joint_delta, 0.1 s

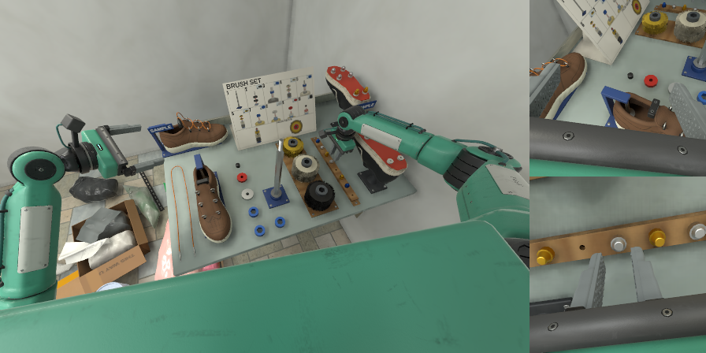R joints 53 49 -70 73 69 -74 104, 635 -416 68, 1 0 -100, 99 16 1, 27. L joints 10 35 2 124 74 -70 137, 550 231 353, 55 -71 -44, -83 -47 -29, 110. Torso joints 787. Base. Camera 124 -13 765, 54 -10 -83, -18 -98 0

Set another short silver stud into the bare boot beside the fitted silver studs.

R487484499472493519490500 B500500500
